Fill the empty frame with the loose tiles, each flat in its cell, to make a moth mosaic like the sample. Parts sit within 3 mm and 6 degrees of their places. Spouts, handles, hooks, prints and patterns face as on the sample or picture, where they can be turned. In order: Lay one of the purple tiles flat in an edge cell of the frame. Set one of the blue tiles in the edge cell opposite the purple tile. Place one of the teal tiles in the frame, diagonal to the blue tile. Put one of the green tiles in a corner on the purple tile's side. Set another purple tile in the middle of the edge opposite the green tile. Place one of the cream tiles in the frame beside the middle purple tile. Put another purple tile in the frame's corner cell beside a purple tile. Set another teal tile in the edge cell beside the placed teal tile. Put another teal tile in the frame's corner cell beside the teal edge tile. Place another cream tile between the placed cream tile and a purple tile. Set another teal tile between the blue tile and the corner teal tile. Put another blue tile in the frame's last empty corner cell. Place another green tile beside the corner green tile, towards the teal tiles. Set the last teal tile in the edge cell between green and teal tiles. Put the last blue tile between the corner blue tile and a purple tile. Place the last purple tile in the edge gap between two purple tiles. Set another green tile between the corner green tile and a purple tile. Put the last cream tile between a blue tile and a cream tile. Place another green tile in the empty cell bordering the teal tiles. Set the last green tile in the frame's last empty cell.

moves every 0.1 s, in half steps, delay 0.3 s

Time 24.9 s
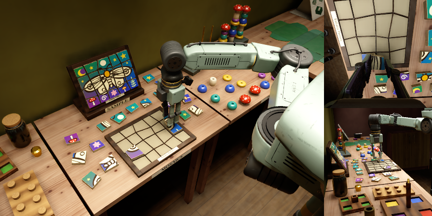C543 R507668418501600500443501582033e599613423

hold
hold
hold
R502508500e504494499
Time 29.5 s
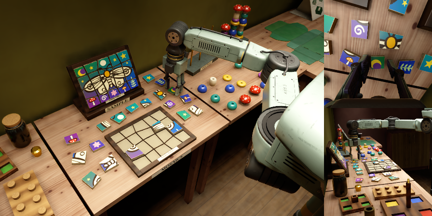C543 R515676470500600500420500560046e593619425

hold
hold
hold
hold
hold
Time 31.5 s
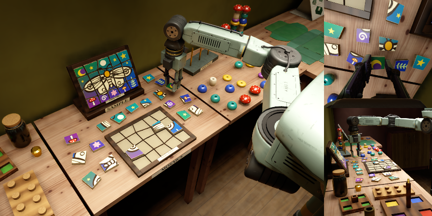C543 R512668466500600500421500562033e592615425

R419498393498512500500e442496512
R421500393500510500500e436494511
R419502393500510502500e428494509
R419504393500512502500e419498507
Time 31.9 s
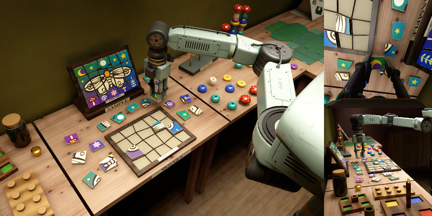C543 R496666445500600500426500567033e584612428

R420508395498512502500e411500504
R424512398498510500500e412498500
R435514410500508500500e419498495
R454512437500506502500
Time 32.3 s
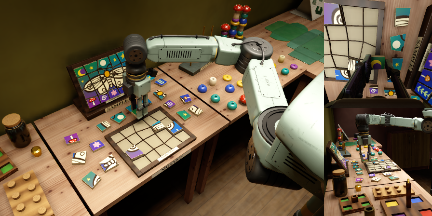C543 R479666423500600501432500573033e569611430

R474508468500504502500
R490504488
hold
hold
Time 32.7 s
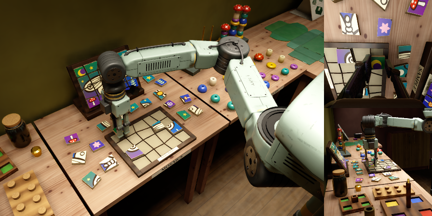C543 R466669405501600501436500577033e553611429

R500500502
R500502502
R500508500
R502516500
R502518500
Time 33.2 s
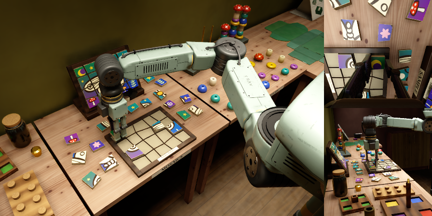C543 R465669403500600500437500577033e551612429

R502516500
R500510500
R500508500500500500510
R500504500500500500506
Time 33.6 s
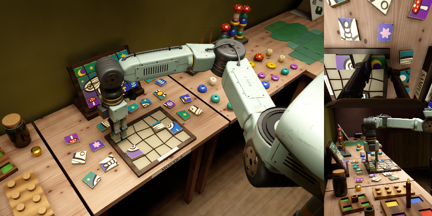C543 R465672403500600500437500577033e551613429

hold
hold
hold
hold
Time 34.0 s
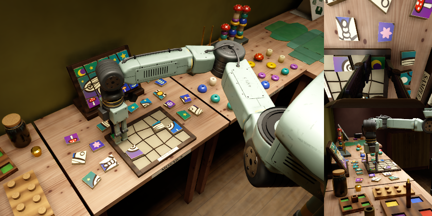C543 R465674403500600500437500577038e551614429

R500488500
R498478500500500500507
R494478499
R485484493500502500500
R465490482500504500500e461486492
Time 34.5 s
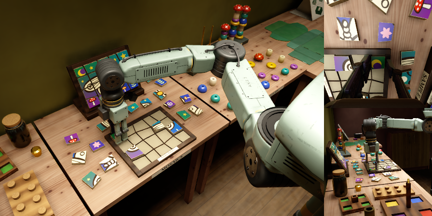C543 R465672403500600500437500577040e551614429

R445496472500506500500e439490487
R435502468500506500500e430496483
R437508470500506500500e434502482
R456508478500506500500
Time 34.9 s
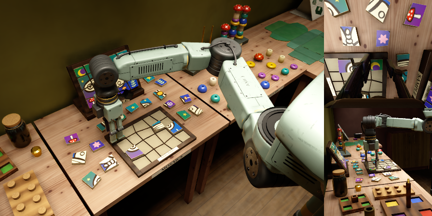C543 R458669400500600500439500579046e544611427

R474506488
hold
hold
R500500500
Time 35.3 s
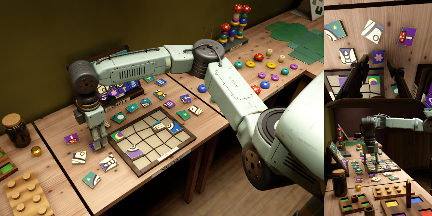C543 R449670396501600500442500581047e535611425

hold
R500502500
R500516500500498500500
R500530500500496500500
R500532500500496500500
R500520500
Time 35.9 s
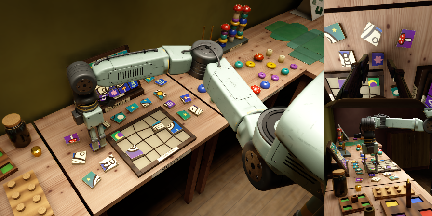C543 R448671395500600500442500581047e533612424

R500508500
hold
hold
R500500500500500500482
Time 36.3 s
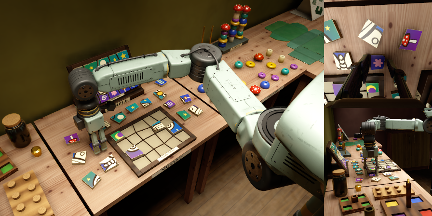C543 R448676395500600500440500580047e533615425

hold
hold
hold
hold
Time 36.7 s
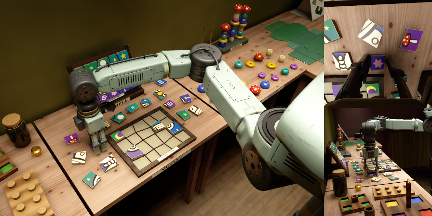C543 R448676395500600500440500580046e533615425

hold
R500500500500500500493
R500500500500500500504
hold
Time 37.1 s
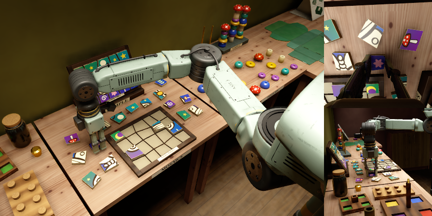C543 R448676395500600500440500580034e533615425

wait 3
R500488500
R500478500
R508466500
R525460499e522472505
R560464496500498500500
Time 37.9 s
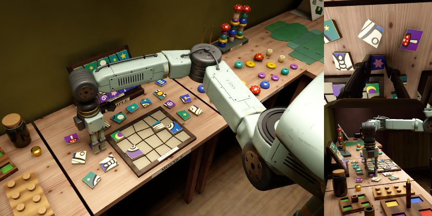C543 R448676395500600500440500580034e533615425

R593472493
R618484493498498500500
R633490490498496500500e623496518
R637500490e625496508
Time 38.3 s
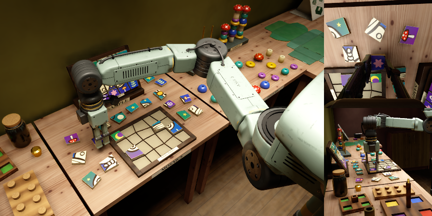C543 R454668395500600501440500580034e538610426

R637506490500498498500
R629512491499498496500
R612514491498496498500
R577514494
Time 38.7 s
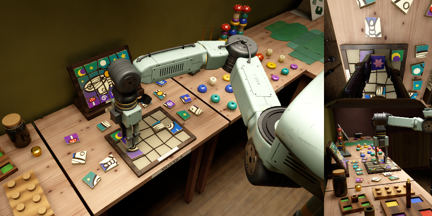C543 R483666393499600501438499578034e569610429

R546512496
R517506497
hold
R500500500
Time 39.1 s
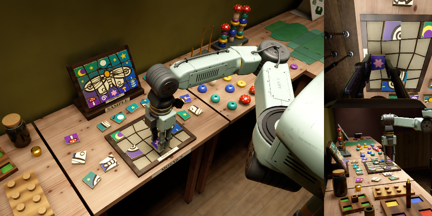C543 R502669392499600500437499577034e585613427

hold
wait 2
R500508500
R500516502e500502500
R500520502e500504500
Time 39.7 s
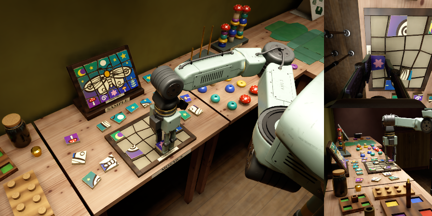C543 R504669391500600500436500577034e587613427

R500516500500502500500e500504500
R500512500e500506500
R500506500500500500510
R500502500500500500506
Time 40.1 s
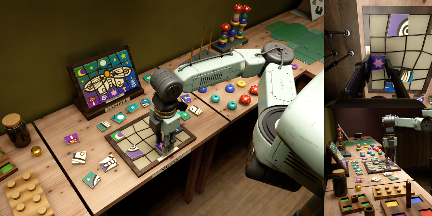C543 R504672392500600500436500577034e587614427

hold
hold
hold
hold
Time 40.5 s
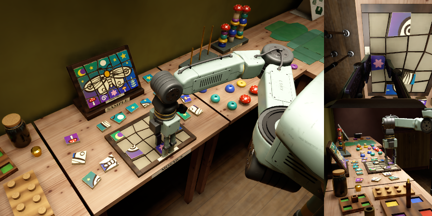C543 R504674392500600500437500578040e587615427

R500490500
R498480500500500500515
R492476498
R481482494
R454488486
R427492476e411484514
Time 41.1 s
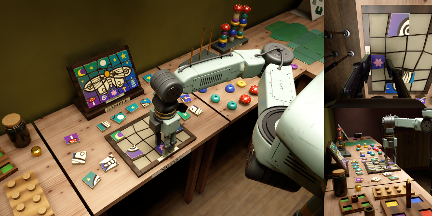C543 R504672392500600500437500578041e587614427

R406494470500502500500e385480510
R399496466
R397500466
R395506465500502500500
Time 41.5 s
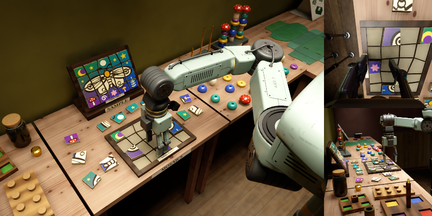C543 R495669389500600500437500578055e576612429

R400510468e391498483
R414510473502502502500
R440508483
R466508489
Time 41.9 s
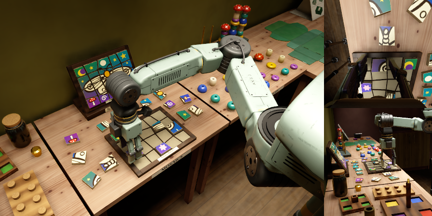C543 R474669382501600500438501579055e551610429

hold
R498502500
hold
hold
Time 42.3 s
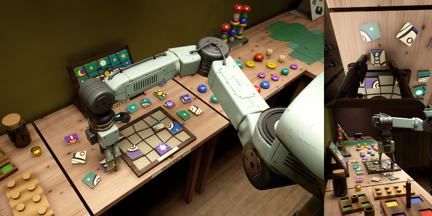C543 R461671378501600500439500579055e537610425

R500516500
R500530500
R500530500
R500518500
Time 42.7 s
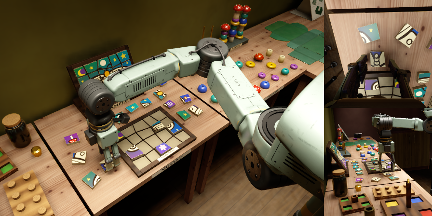C543 R461671377500600500439500579055e537611426

R500508500
hold
hold
R500500500500500500483
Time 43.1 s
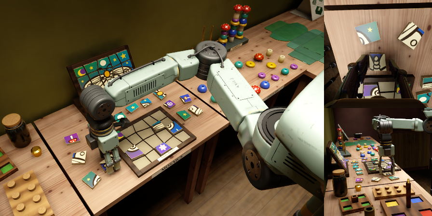C543 R461676377500600500439500579055e537613426

hold
hold
hold
hold
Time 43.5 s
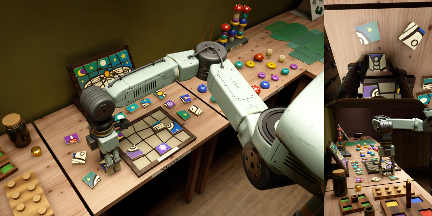C543 R461676377500600500439500579055e537614426

hold
R500500500500500500493
R500500500500500500504
hold
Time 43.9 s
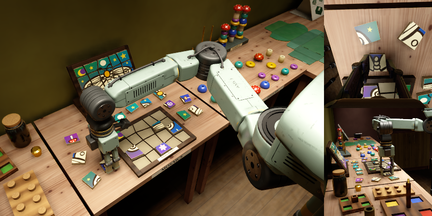C543 R461676377500600500439500579043e537614426

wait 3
R500488500
R500478500
R505466503500492500500e506476499
R516462510500480500500
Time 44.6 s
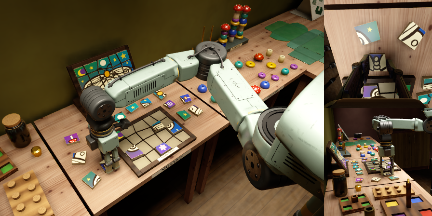C543 R461676377500600500439500579042e537614426

R538462524498454500500
R560472537498428498500
R576484547500406498500e590510519
R583492552500396500500e601516515
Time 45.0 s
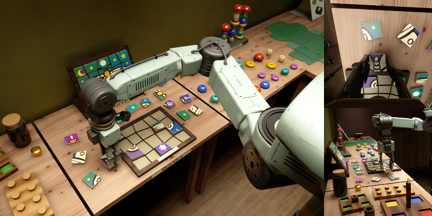C543 R463669379500600501431499573042e539610426

R586500555500390500500e608524511
R584506555500390498500e604528504
R581512550500398498500e597530498
R572514544500410498500e588530492
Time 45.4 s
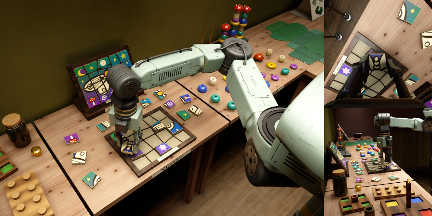C543 R478666389499600500401499515042e556612429

R551512531500436498500e563518493
R527512516500464498500
R509502506500484498500
R502502502500494500500
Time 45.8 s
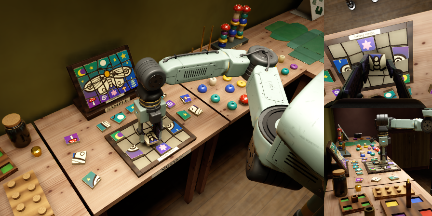C543 R495669399500600500416500447042e580620429

hold
R500500500
R500502498
R500508500500502500500
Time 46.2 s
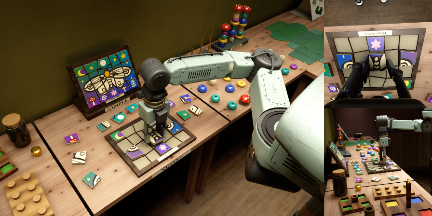C543 R496670400500600500420500440042e581620429

R500516500
R500518500
R500516500
R500512500
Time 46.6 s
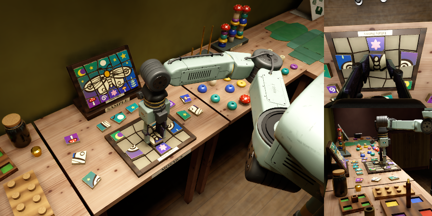C543 R496671400500600500419500441042e581621429

R500508500500500500510
R500502500500500500506
R500502500
hold
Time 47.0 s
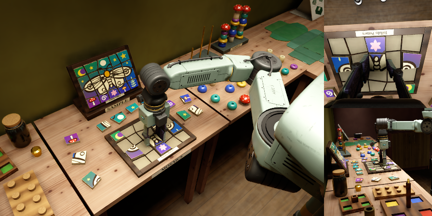C543 R496674400500600500419500441042e581622429

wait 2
R500490500
R498480500500500500508
R490476500
R475482501500502500500
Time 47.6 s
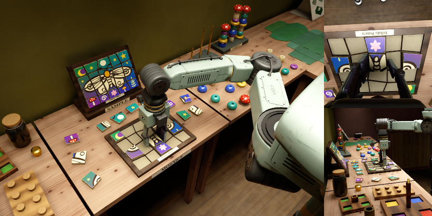C543 R496674400500600500419500441049e581623429

R440488502500504500500
R407492503500504500500e406480509
R379494503500506500500
R369496503502508500500
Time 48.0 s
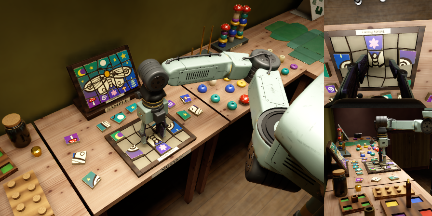C543 R494670400500600500419500441057e579621429

R360500503502508500500
R362500503502506502500e374494477
R362502503500506502500e376492467
R364506504502508502500e382494460
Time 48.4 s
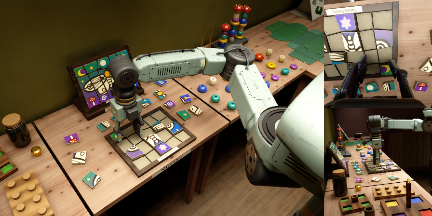C543 R472668400501600500417500445057e556618430

R371508503502508502500e391500454
R387510502502506502500e402500450
R422510502
R454506503
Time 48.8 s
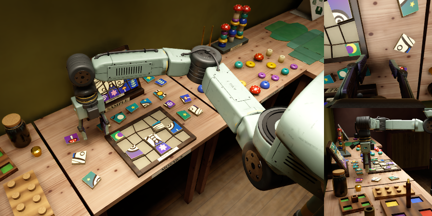C543 R443669401501600499414501449057e530616423

R483502503
hold
hold
hold
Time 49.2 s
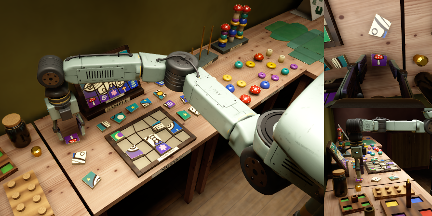C543 R426670401501600500413501451057e515617415

R500516500
R500530500
R502532498
R502520500
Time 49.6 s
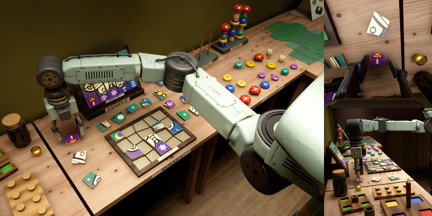C543 R426671401500600500413500451057e514617415

R500508500
hold
hold
R500500500500500500483
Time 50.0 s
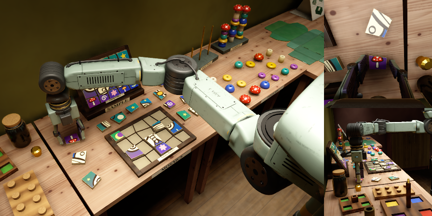C543 R426676401500600500413500451057e515620416

hold
hold
hold
hold
